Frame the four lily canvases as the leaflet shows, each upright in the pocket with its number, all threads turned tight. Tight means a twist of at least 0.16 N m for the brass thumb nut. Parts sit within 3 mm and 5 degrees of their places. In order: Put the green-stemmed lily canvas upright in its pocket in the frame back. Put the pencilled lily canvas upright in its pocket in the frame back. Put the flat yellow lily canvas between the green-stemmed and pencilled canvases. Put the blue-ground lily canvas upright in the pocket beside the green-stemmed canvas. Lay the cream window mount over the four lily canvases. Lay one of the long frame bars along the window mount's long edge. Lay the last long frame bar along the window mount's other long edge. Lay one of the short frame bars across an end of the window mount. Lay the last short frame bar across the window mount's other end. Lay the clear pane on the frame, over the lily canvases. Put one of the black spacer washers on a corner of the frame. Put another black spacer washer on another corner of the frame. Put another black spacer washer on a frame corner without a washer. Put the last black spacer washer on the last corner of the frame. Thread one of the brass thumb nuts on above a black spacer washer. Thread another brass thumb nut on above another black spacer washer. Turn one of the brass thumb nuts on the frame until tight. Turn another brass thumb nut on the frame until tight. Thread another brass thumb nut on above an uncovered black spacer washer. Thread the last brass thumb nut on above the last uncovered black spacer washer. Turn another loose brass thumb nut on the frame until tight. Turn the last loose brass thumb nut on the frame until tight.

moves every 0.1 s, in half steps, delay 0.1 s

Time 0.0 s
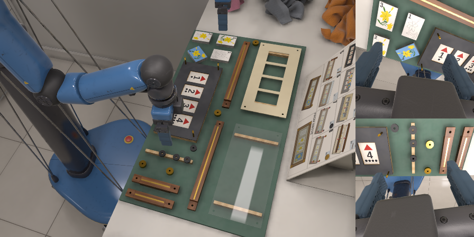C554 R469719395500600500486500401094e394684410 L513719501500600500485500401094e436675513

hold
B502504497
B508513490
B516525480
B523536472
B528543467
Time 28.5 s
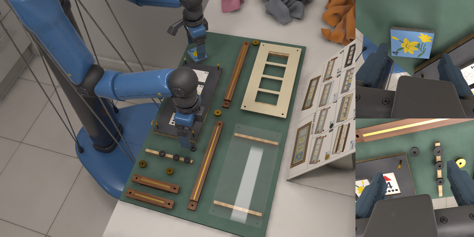C554 R482742406500600500468500405094e411707433 L487759507500600500543500410079e419708548

L500514500500498500500
hold
L500498500
hold
hold
L500508500
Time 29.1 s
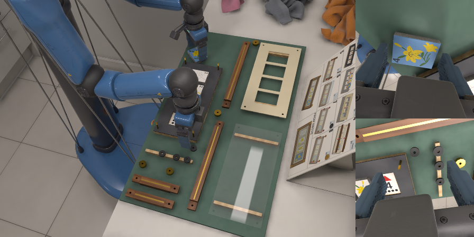C554 R482742405500600500468500405094e411707433 L487762507500600500545500411079e419708548

L499516498500502500500
L499516498
L500512500500500500460
L500506500500500500460
L500502500500500500460
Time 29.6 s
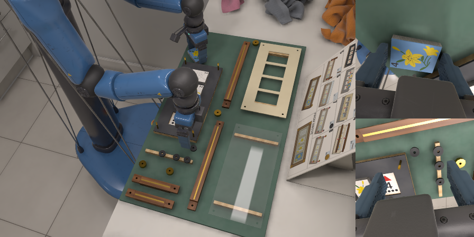C554 R482742405500600500468500405094e411707433 L488765507500600500544500410079e419708548

hold
L500498500500500500490
L500498500500500500490
L500500500500500500490
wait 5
R493506483 L498478501
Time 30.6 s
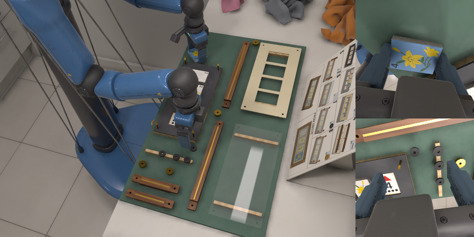C554 R482742405500600500468500405094e411707433 L488765507500600500544500410069e419708548

R488512464 L499454496500504500500
R480518445 L496434478500518500500
R477522436 L491428456500538500500
R483526451 L483452425499566503500
R492526475 L478484397497590503500
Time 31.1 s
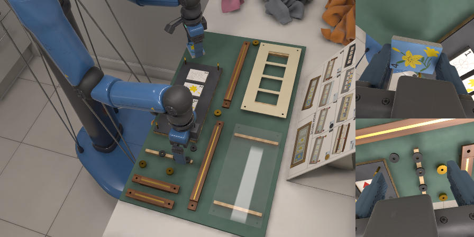C554 R477747392500600500468500405094e410707431 L485750497500600500516500401069e424709546

R499516492 L476498387498600505500
L476500385498602505500
L476500385498602505500
L474500386500602504500
L474500386500602504500
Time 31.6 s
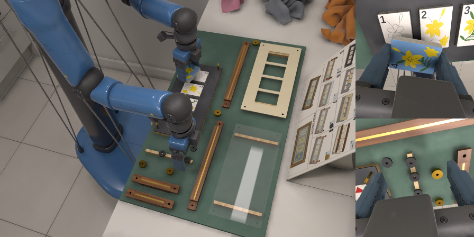C554 R477750391500600500468500405094e410707431 L479750466496600502427498431069e437708530

L475500387500602504500
L476500387501602504500
L478502390501598504500
L483514408501582502500
L485528431501562502500
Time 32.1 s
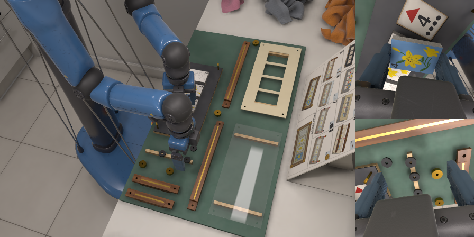C554 R477750391500600500468500405094e410707431 L472752436497600508401495515069e444700506

L491536461500536500500
L499536486498514501500
L501522497498504501500
hold
hold
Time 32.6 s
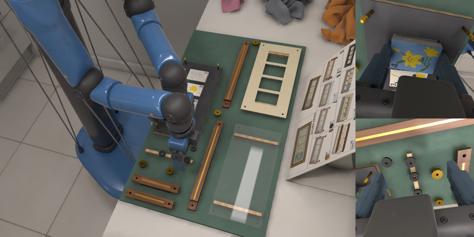C554 R477750391500600500468500405094e410707431 L471758431497600508406495532069e445698501

hold
L501506502502500499500
L501510504
L501510504502500499500
L501508502
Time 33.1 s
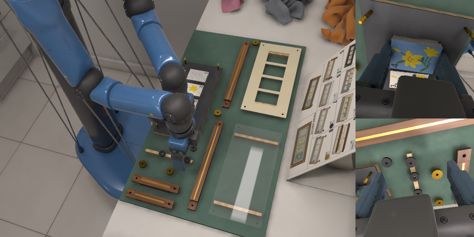C554 R477750391500600500468500405094e410707431 L472760431498600510406495532069e445698501

L499504498
L501502497497500499500
L500504500492500497500
L500504500488500496500
L499504503490500497500
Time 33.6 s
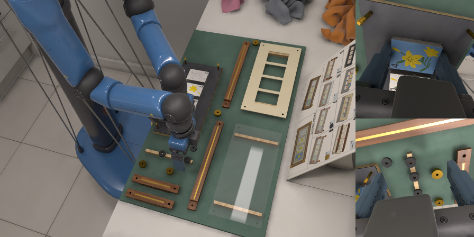C554 R477750391500600500468500405094e410707431 L472761431500600504405498532069e444699503

L499504503493500499500
hold
L500502500
hold
hold
L500502500500500500510
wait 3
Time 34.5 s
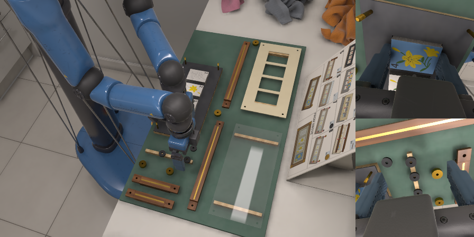C554 R477750391500600500468500405094e410707431 L472762431500600501405500533069e443700506

hold
hold
R507500508 L500486500500500500515
R523500521502500499500 L501464504500498500500
R544500541504500499500 L523458519501488502500
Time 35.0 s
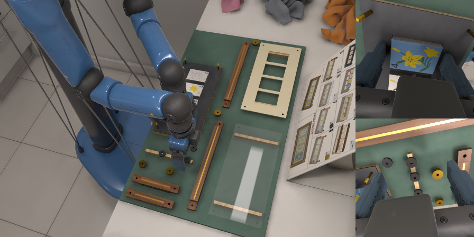C554 R479750393500600500468500405094e411707431 L472760431500600501405500532094e443700506

R567502560506500498500 L555472547501470504500
R583502573507500497500 L581488569500456506500
R589502579510500498500 L593496577500452506500
R590502580509500496500 L596498580500450506500
R587500579509500496500 L596500580500448506500
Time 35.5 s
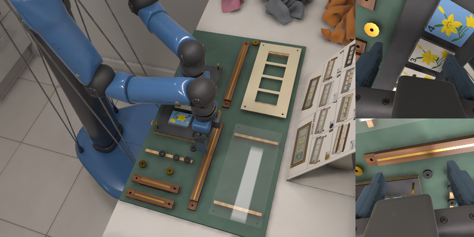C554 R499750411502600507468507406094e424704431 L490754447495600500400495498094e450702514

R587500579509500496500 L594500579500448506500
R589500579509500496500 L593498577498450505500
R590502580509500496500 L596498578498450505500
R590502580509500496500 L598500579498448505500
R586508576509500494500 L598500577495448504500
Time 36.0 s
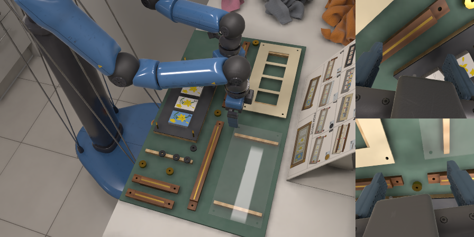C554 R524751433504599515468515406094e444694434 L517754469490599495414489451094e460701520

R577518568507500495500 L596500578495450504500
R554528549506500498500 L598498577497450503500
R527532524 L597498576497450503500
R509528505 L593498573494450502500
R501512497501500497500 L588498570494454500500
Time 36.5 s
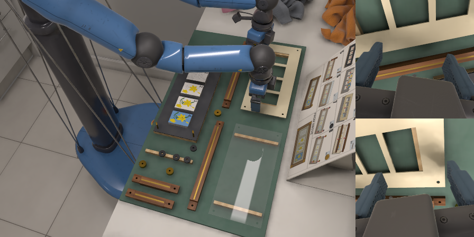C554 R538758446505598519468520407094e457684438 L544755491490598485448482417094e476695527

L569506554496464500500
L538522530500480500500
R500500500 L516524513500492500500
L503512503
hold
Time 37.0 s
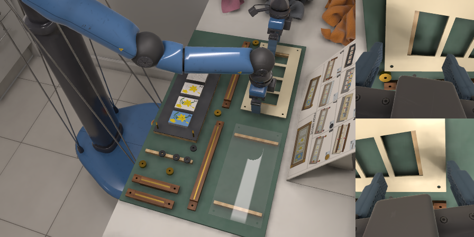C554 R538759446507598520469521407094e456685437 L557758501493598480469479407094e484690530

hold
hold
R497506499 L499502498
R497512499 L499506496
R499512498 L499512498
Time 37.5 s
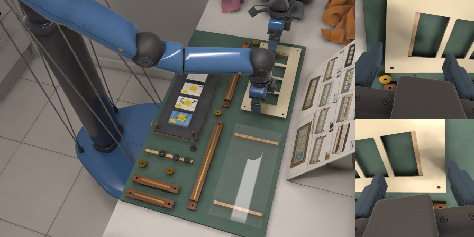C554 R538760446507598520469521407094e456685437 L557759501493598480469479407094e484690530

R500508500 L499516498
L498510501
hold
hold
R498500501500500500491 L500500500502500499491
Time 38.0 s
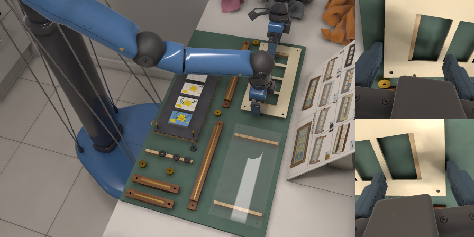C554 R538761446507598520469521407094e457684437 L557761500493598480469479407094e484690529

hold
hold
L499498498
R501498502
hold
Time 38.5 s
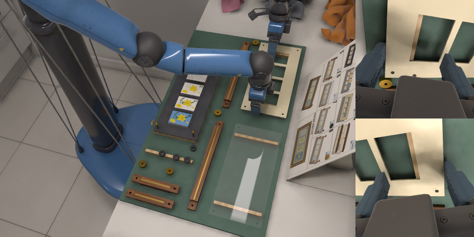C554 R538762445506598519468520407086e457684437 L557762501494598482469481407086e484690529

hold
hold
R499478503 L494478496
R492456501 L489456494
R469446497 L465446488
R441446491 L437448482
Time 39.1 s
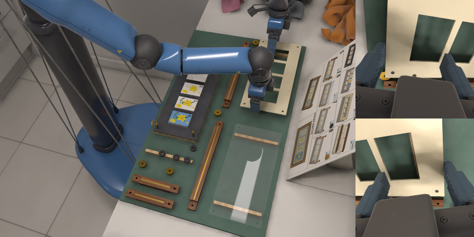C554 R535754445506598519468520407086e451689437 L554754500494598482469481407086e480693530

R419464487 L418466477
R410486484 L406488475
R407498483 L403498474
R407500483 L403500474
R407500483 L403502474
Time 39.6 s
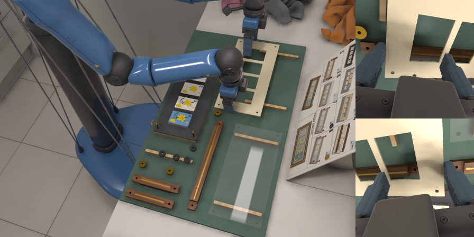C554 R511750439507598519468520407086e428702436 L530750494494598482469481407086e459704531

R407500483 L403502474
R405500484 L402500475
R405500484 L402500475496502501500
R407500483 L403502474
R407500483 L403502474
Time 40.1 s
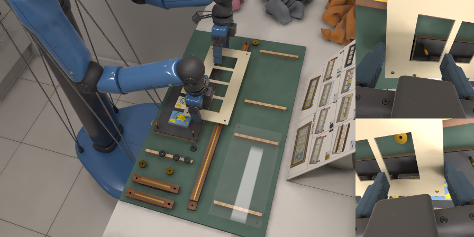C554 R483750433507598519468520407086e404708438 L502750488494598482468481407086e439708537

R409500482 L406500475
R414500485 L411500475
R431500489 L430500481
R455500494 L451500485
R478500500 L475500491
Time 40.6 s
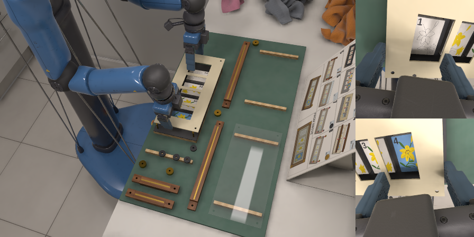C554 R465750429507598519468520407086e387709442 L484750484494598482468481407086e427709544

hold
hold
R501500504
hold
hold
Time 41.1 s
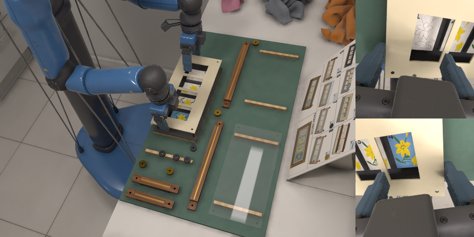C554 R464750428506598519468520407086e386709443 L483750484494598482468481407086e426709544

R501504504 L500500496
R503508503 L502504495
R503508503 L500508494
R501506504 L499508496
R501510504 L499510496
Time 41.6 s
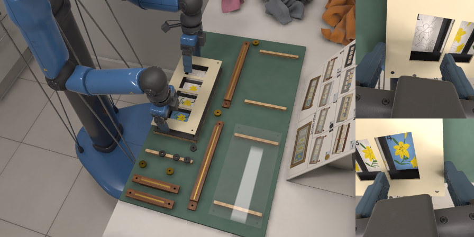C554 R464751428506598519468520407086e386709443 L483752484494598482468481407086e426709544

R500516504 L499514496
R500522504 L499520496
R500526504 L499524496
R500524504 L499524496
R501520504 L499520496
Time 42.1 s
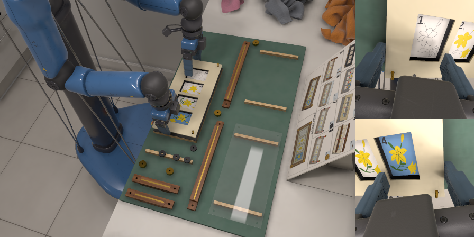C554 R464757428506598519469520407086e385709443 L483758484494598481468480407086e426709545

R501516504 L499514496
R500510504 L499510496
L499506496
R501502504
hold
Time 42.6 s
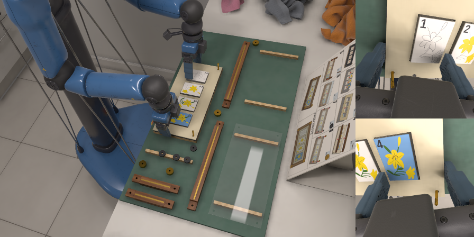C554 R464760428506598519468520407086e385708443 L483760484494598481468480407086e425709545

hold
R501498504502500499508 L499500496498500501508
hold
hold
hold
R501498502 L500496500
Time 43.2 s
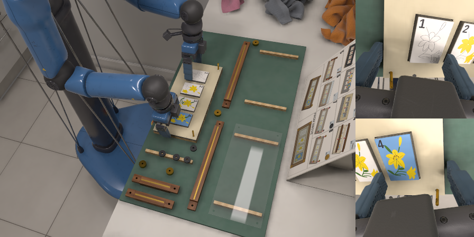C554 R465760429507598520469521407094e385709443 L483760483494598481468480407094e426709545

R503480501500498500500 L506478504500506500500
R509464505500492500460 L519462510502518499460
R533470519496468501460 L550470528506548498460
R558486533493444503460 L580486544509576494460
R576496541490430502500 L596498552510588492500
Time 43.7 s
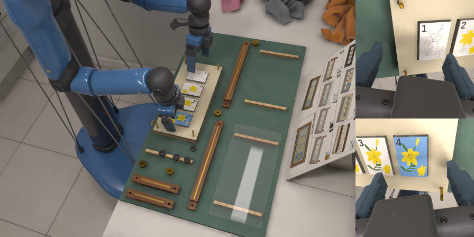C554 R471754433501598517491517402092e394709440 L493754489490599487438484424087e433709539

R584500544491422499460 L604502556511592489460
R587498545490420497460 L605500557508594488463
R587498545491420495473 L604498556506594487500
R588498547493418492500 L599502553504592488500
R593498549492414490500 L593512549501586487500
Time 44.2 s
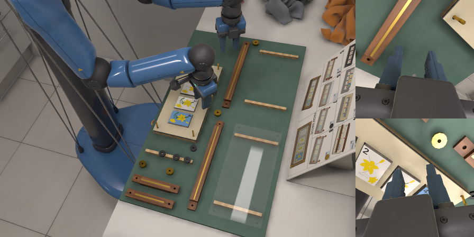C554 R496754445495600506563508423036e419706440 L522754504495600499400495500036e451706533

R590504548492418490500 L572524536500566489500
R578518540494432491500 L540536521501536493500
R554528528498452494500 L516536507500514496500
R525532514500474496500
R505528502 L497502499
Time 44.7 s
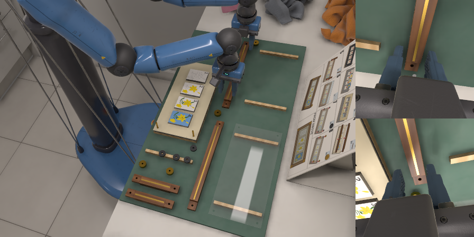C554 R514760455499600500595501468036e435700445 L532762509500600500405500532036e456705533

R499514498
hold
hold
hold
hold
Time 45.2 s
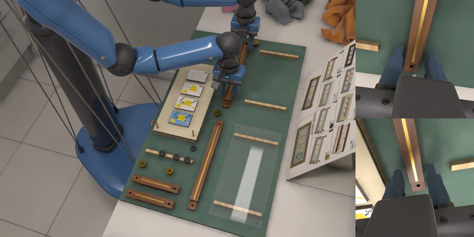C554 R514762455500600500595500468036e434700445 L532762509500600500405500532036e456705533

R498506501 L499506498
R498514501 L499512496
R500514500 L499514498
R500510500 L500510500
R500506500 L500506500
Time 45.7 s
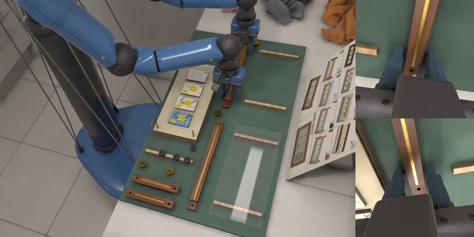C554 R513764455500600500595500468036e434700445 L532764509500600500405500532036e456705533

hold
hold
R500498500500500500464 L500498500500500500464
hold
hold
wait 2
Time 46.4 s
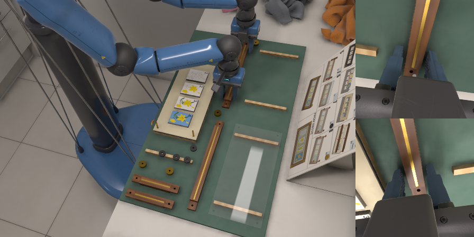C554 R514765455500600500595500468025e434700445 L532765509500600500405500532032e456705533

hold
hold
hold
R496476500 L496476500
R490450496 L490450496
R471436486 L469434487
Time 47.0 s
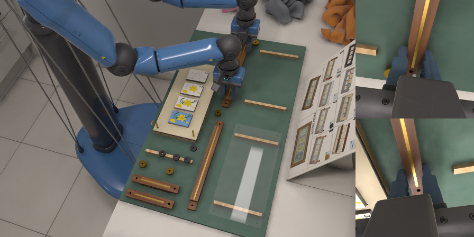C554 R513761455500600500595500468024e433700445 L532761508500600500405500532024e455705533

R445436476 L445434476
R424454466 L424456466
R409480461 L410480458
R404494459 L404496459
R404500459 L404500459
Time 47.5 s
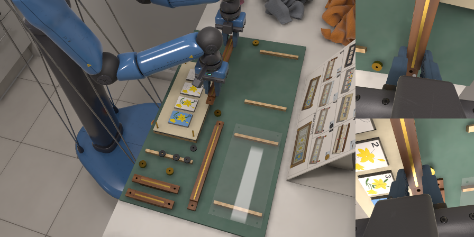C554 R495749446501600500595499468024e414707441 L513749500501600500405501532024e441708535

R406502458 L406502458
R406502458 L406502458
R406502458 L406502458
R409502461 L411502460
R428500471 L429502468
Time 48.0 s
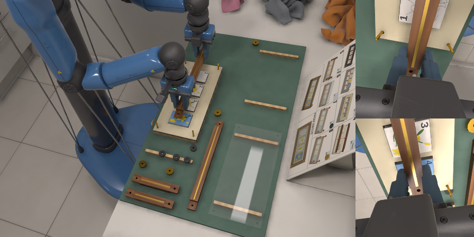C554 R469750434501600500595500468024e389709440 L487750488501600501405500532024e429709542

R451500481 L453502478
R477502490 L478502489
L494500496
hold
R500500500500500500500
